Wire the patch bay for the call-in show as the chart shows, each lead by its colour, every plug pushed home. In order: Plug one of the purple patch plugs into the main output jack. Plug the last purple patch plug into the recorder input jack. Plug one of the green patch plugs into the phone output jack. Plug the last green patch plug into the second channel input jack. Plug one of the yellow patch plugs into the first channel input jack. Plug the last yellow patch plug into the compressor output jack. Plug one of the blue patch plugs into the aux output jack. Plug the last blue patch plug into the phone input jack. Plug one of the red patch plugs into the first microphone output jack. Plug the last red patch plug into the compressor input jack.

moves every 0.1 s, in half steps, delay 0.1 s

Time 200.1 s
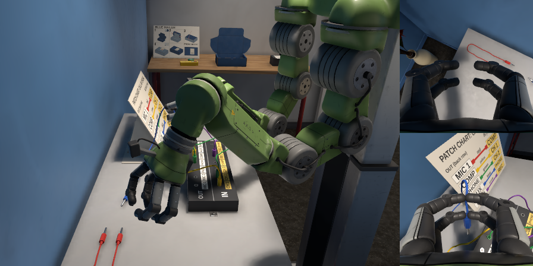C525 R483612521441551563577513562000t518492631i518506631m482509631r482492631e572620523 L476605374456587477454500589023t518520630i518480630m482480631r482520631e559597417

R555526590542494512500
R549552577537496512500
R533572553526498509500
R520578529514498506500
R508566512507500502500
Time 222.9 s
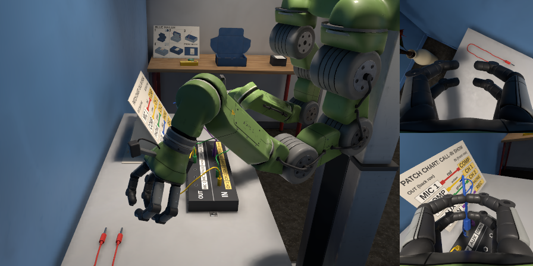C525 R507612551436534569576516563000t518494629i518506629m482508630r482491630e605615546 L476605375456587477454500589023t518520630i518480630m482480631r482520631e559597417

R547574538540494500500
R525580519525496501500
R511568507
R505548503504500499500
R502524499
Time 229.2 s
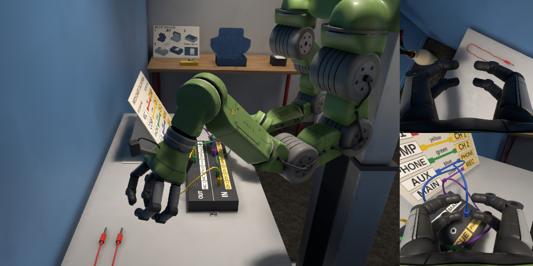C525 R520643552438544566573499569016t518484630i518516631m482516630r482484631e618610560 L476605375456587477454500589023t518520630i518480630m482480631r482520631e559596418

hold
hold
hold
hold
hold
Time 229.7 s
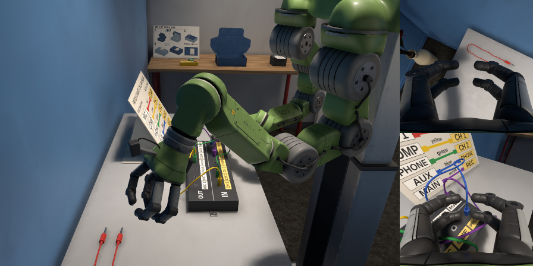C525 R521642552439544566573499569016t518484630i518516631m482516630r482484631e616609563 L476605375456587477454500589023t518520630i518480630m482480631r482520631e559596418

hold
hold
R497476503498504501500e504510486 L496504508495512497500t500497500i500504500m500504500r500496500e500498500
R490448507494508500500 L490512516487524493500t500499499i500502499m500502499r500497499
R485420511489514499500 L487518525481536491500t500497498i500505498m500506497r500494497
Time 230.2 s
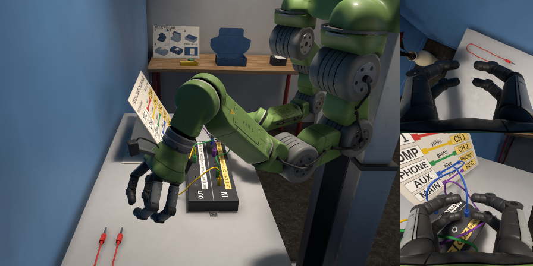C525 R520639552440544566574500567016t518484630i518516631m482516630r482484631e616610562 L476606376456587477459503591021t518518630i518482630m482481631r482519631e559596418

R481404514485520500500 L484518528478546490500t500498500i500502500m500503500r500498500
R483394512479522507500e483510459 L484520530477550488500t500499500i500503499m500503499r500497499e492522507
R485392507475520514500 L484520528477550486500t500500502i500500502m500500502r500500502
R489394497470518524500 L488520529475550487500t501500500i500501500m500501500r500499500
R487396493468516533500 L490520528476550489500t500497498i500505498m500505498r500495498
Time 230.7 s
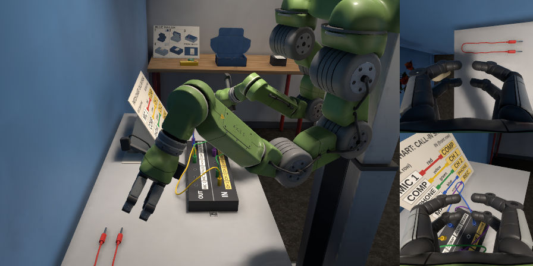C525 R516616555448553567583513555016t518484630i518516631m482516630r482484631e612612547 L472610382456587478496523597016t518517630i518485629m482485630r482515630e558601420

R472404498467510535500 L492520528477552488500t500499500i500500501m500500501r500500501
R452416509467506529500 L491518526477550486500i500499501r500501501
R429436514474512512500e360522426 L493518523477550488500m500497502e497504503
R410456515486518494500e324500438 L492518521477550488500e499514504
R397470513495520483500e330468459 L492520521477552488500m500499500r500501500e495518506
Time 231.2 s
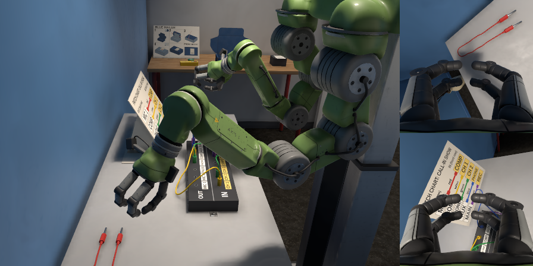C525 R506593555442558557581545536016t518484630i518516631m482516630r482484631e591615533 L469616389456587479543541581014t518516630i518485630m482485631r482515630e557604422

R397482513499520475500 L493518523477552486500
R399494519499516471500 L498518521477550486500
R403502530496508472500 L500514521477550488500
R409510545487498477500 L500514519477550488500
R418518559476488484500e423460536 L499516517477550488500
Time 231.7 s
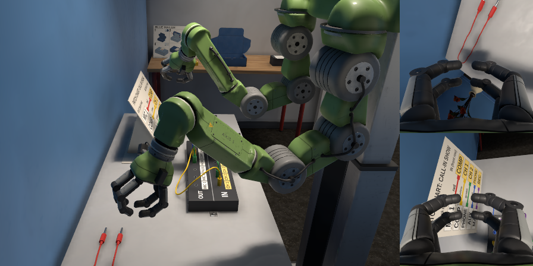C525 R476590562468572561595525521016t518484630i518516631m482516630r482484631e552602527 L467621395457588481580547537015t518516631i518485630m482485631r482515631e557608424

R433530569467480496500e450482555 L499516517479552488500e496506501
R450542574459474504500e482498535 L499516517479552486500e494510502
R469548568461472510500 L501516516479552486500
R482550558466474513500 L502514514479550488500
R491544538476478512500 L502514512479550488500
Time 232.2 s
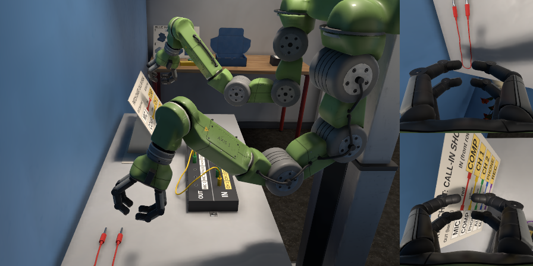C525 R462599579460587530590531530016t518484630i518516631m482516630r482484631e542595541 L466626400460590483591538487015t518516631i518485630m482485631r482515631e556610425

R496538522488484510500 L501516510481552485500
R500524508495492506500 L499516509481552485500
L498516507481552487500
R501502497e496508501 L498514507483552486500e496500499
L500514506483552486500
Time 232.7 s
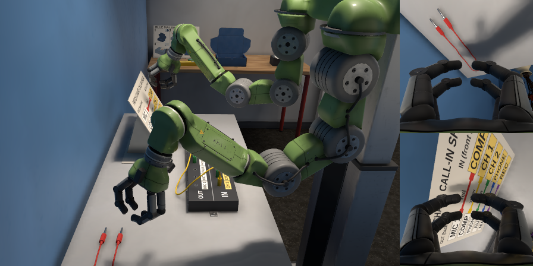C525 R460605583454587519585538536016t518484630i518516631m482516630r482484631e544599547 L466630402463592484580523444015t518516631i518485630m482485631r482515631e555612425

L500512506483552486500
L498512507483554486500
L495510506485554486500
L497512503485554486500
L495512504488552487500
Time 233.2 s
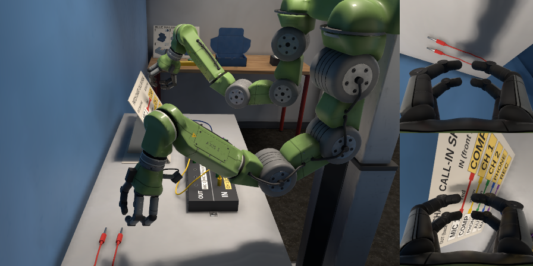C525 R460606583453587519585538536016t518484630i518516631m482516630r482484631e544600547 L465634404469594487541501409015t518516631i518485630m482485631r482515631e552611425

L495512504488552487500
L493512504488554487500
L494512506490554487500
L494512506490554487500
L491510505490554487500
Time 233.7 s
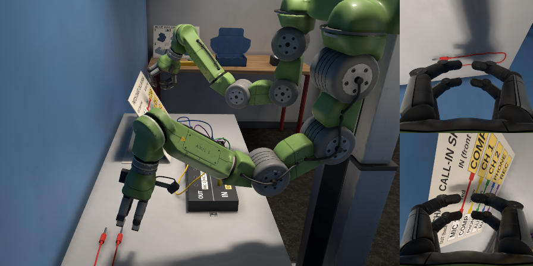C525 R460606583453587519585538536016t518484630i518516631m482516630r482484631e544600547 L463638406476597490492488401015t518516631i518485630m482485631r482515631e547611424

L489514504491556486500
L489514505494556487500
L487514506495554489500
L487514506494554487500
L485514507495556489500
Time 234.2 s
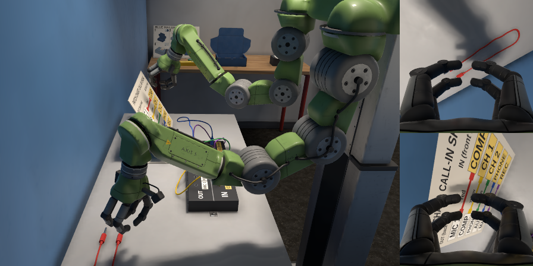C525 R460606583453587519585538536016t518484630i518516631m482516630r482484631e544600547 L459642407484598494443486419015t518516631i518485630m482485631r482515631e541609423

L486516509496556489500
L486518509498554488500
L484518509499554490500
L483520512499556490500
L485520511500552492500
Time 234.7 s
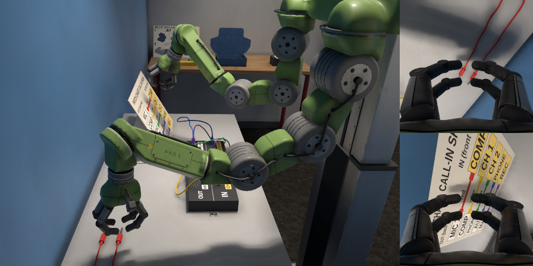C525 R460606583453587519585538536016t518484630i518516631m482516630r482484631e544600547 L455646410492600497412492454015t518516631i518485630m482485631r482515631e534606423

L492514507501534496500
L499504503
hold
hold
hold
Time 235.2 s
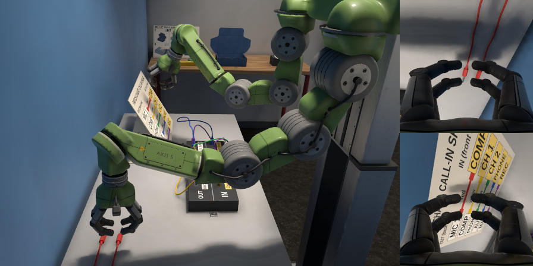C525 R460606583453587519585538536016t518484630i518516631m482516630r482484631e544600547 L453650411496600498403496478015t518516631i518485630m482485631r482515631e530605423

hold
L501500497
hold
hold
hold
L497508503501518496500
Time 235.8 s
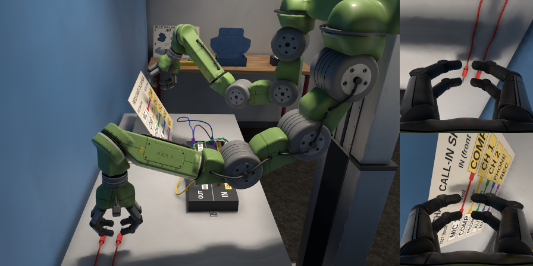C525 R460606583454587519585538536016t518484630i518516631m482516630r482484631e544600547 L453650411496600498403496477015t518516631i518485630m482485631r482515631e530605423

L490520507502534493500
L488528510503530495500
L492526509501516497500
L498516507500506500500
hold
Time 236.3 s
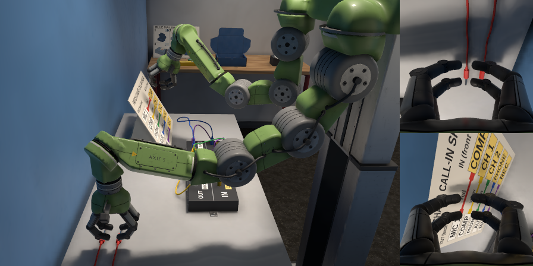C525 R460606583454587519585538536016t518484630i518516631m482516630r482484631e544600547 L451656413501600500400501497015t518516631i518485630m482485631r482515631e527603423

hold
hold
L502518499
L500540500
L501552502
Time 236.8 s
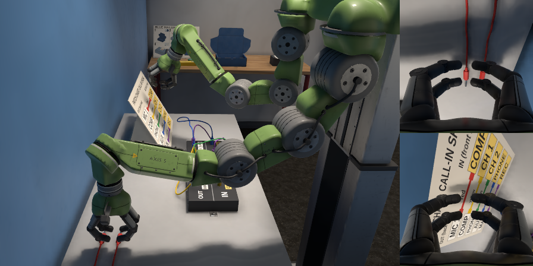C525 R460606583453587519585538536016t518484630i518516631m482516630r482484631e544600547 L451659413500600500400500497015t518516631i518485630m482484631r482515631e527604423

L501552502
L503544501
L504530499
L504518499
L502510499
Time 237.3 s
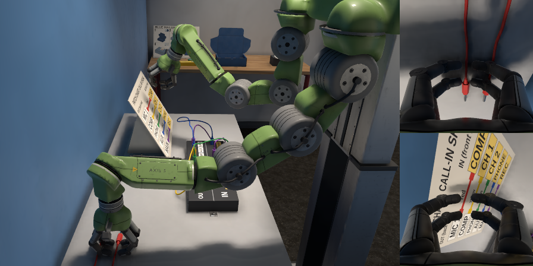C525 R460606583453587519585538536016t518484630i518516631m482516630r482484631e544600547 L450669414500600500400500497015t518516631i518485630m482484631r482515631e527606424

hold
L503500501500498500500
hold
hold
Lt500497500i500502500m500503500r500498500
Lt500495500i500505500m500505500r500495500
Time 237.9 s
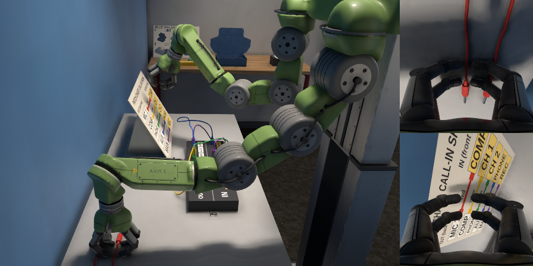C525 R460606583453587519585538536016t518484630i518516631m482516630r482484631e544600547 L450671414500600500400500496015t518516630i518485630m482485631r482515630e527606424

hold
Lt500496500i500505500m500505500r500495500
Lt500497500i500505500m500505500r500495500
Lt500497500i500505500m500500501r500500501
Lt500497500i500505500m500499500r500501500
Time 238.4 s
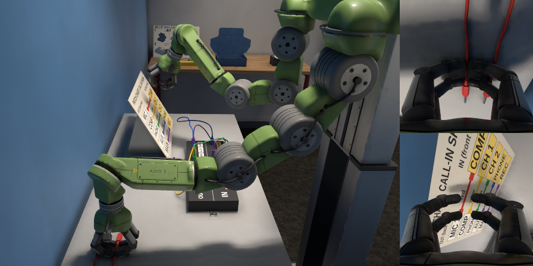C525 R460606583453587519585538536016t518484630i518516631m482516630r482484631e544600547 L450671414500600500400500496003t518510630i518491630m482490631r482510631e527606424

Lt500496500i500505500
Lt500495500i500506500
Lt500500499i500502499m500501499r500499499
Lt500496496i500508495m500508496r500493496
Lt500492494i500514491m500513493r500487493
Lt500489493i500517489m500516491r500484491
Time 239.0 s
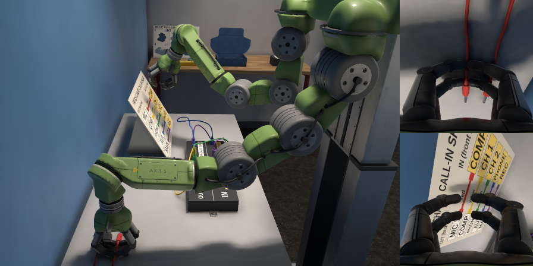C525 R460606583453587519585538536016t518484630i518516631m482516630r482484631e544600547 L450670414500600500400500496000t518509631i518493631m482490630r482510630e527606424

L502494499
L502484499
L502470499t500491494i500513491m500512493r500488493
L502460499t500494497i500509495m500508496r500493497
L502454499t500495497i500507496m500506497r500494497
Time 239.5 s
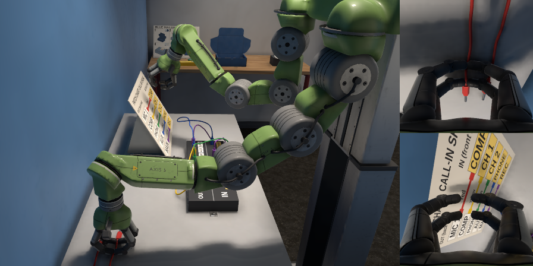C525 R460606583454587519585538536016t518484630i518516631m482516630r482484631e544600547 L450669414500600500400500496000t518508631i518494631m482491630r482508629e527606424

L502454499
L502470499t500494496i500509495m500508496r500493496
Li500508495m500507496
Lt500495497r500494497
hold
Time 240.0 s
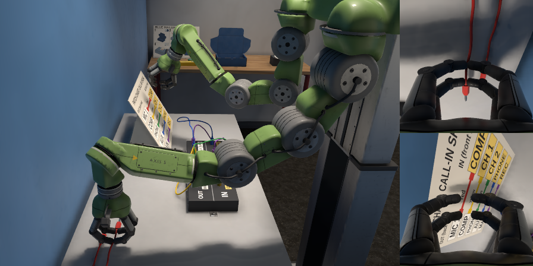C525 R460606583453587519585538536016t518484630i518516631m482516630r482484631e544600547 L450659414500600500400500496000t518508631i518494631m482491630r482509630e527604424

L504498499
L504494499
L510476505502502506500
L518452511503506510500
L531428520503508516500t500494497i500509495m500508496r500493496
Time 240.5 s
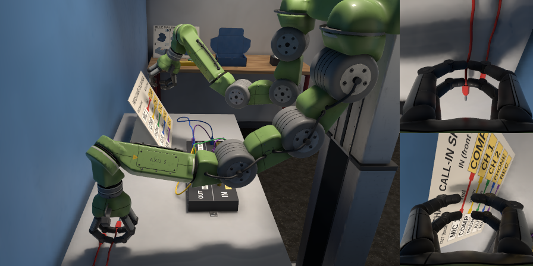C525 R460606583454587519585538536016t518484630i518516631m482516630r482484631e544600547 L451657414499600500400499496000t518508631i518494631m482491630r482509630e528605424

L539412525503510522500t500493496i500510494m500509495r500491495
L542404533498514528500t500492495i500512493m500511494r500490494
L538404541491518530500t500491494i500513491m500512493r500488493
L532410549481518533500t500490493i500515490m500514491r500487492
L527418554471518536500t500489493i500516489m500515491r500486491
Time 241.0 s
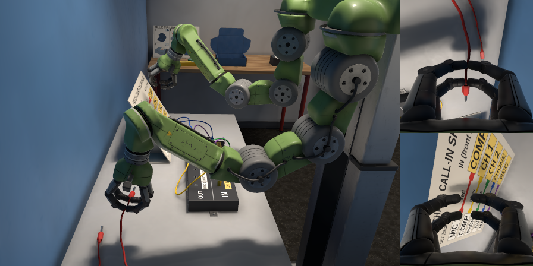C525 R460605583454587519585538536016t518484630i518516631m482516630r482484631e544600547 L459635421476597500403476508000t518508631i518494631m482491630r482508630e542610428

L525432559465520534500
L525444559464522532500
L527454559461526531500
L532464557461526529500r500485491
L549476562465526530500
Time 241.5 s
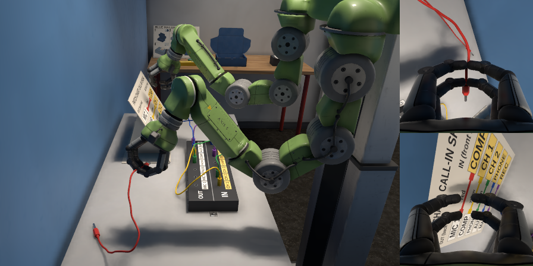C525 R460606583454587519585538536016t518484630i518516631m482516630r482484631e544600547 L464619434449584482416456532000t518508631i518494631m482492630r482508630e555618437

L564486570468524531500m500515491
L575492573470522532500t500489492
L579496572472522530500i500516489
L581498571469524528500
L576500570465526528500
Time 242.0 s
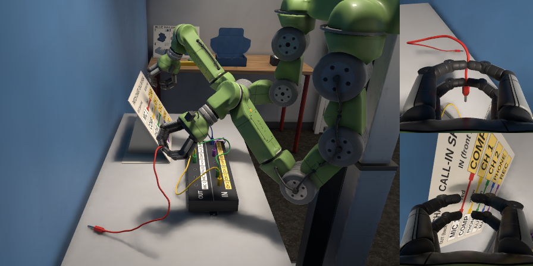C525 R460606583454587519585538536016t518484630i518516631m482516630r482484631e544600547 L481613454422556473443451565000t518508631i518494631m482492630r482508630e578627436

L569506568459526523500
L562516565456524520500
L549532556453522517500
L535550546450518515500
L518564530455514510500
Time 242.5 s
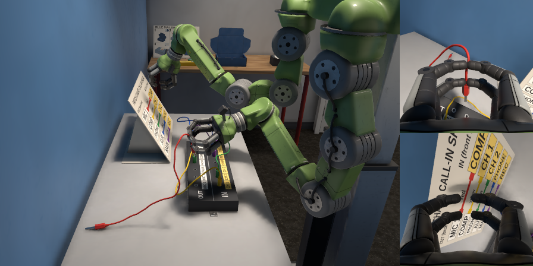C525 R460606583454587519585538536016t518484630i518516631m482516630r482484631e544600547 L498615472407529476468471590000t518508631i518494631m482492630r482508630e589629425

L505570515463512503500t500490493i500514491m500513492r500487492
L499560504475508499500t500491494i500513492m500511493r500489493
L499544498485504498500t500494496i500508495m500507496r500493496
L501522497
L502506499499502498500t500495497i500507497m500505498r500495498
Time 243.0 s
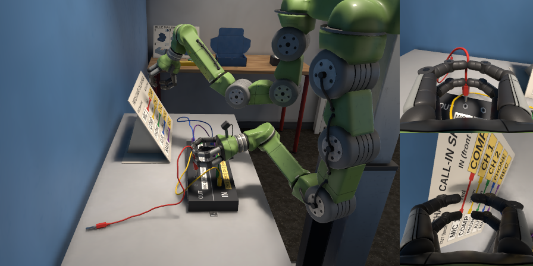C525 R460606583454587519585538536016t518484630i518516631m482516630r482484631e544600547 L499629476404518478477498597000t518508631i518494631m482492630r482508630e590630420

hold
Lm500506497r500495497
L501500497i500507496
hold
hold
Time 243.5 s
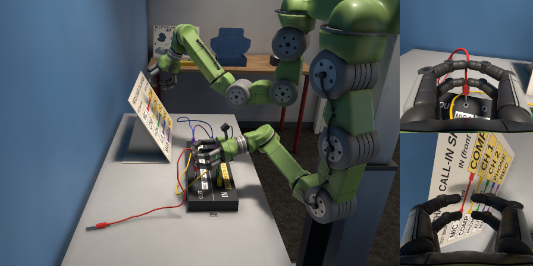C525 R460606583453587519585538536016t518484630i518516631m482516630r482484631e544600547 L499631476404519478478499598000t518508632i518494631m482491631r482509631e591630420

hold
L500514500
L498528501
L498530501
L500526500
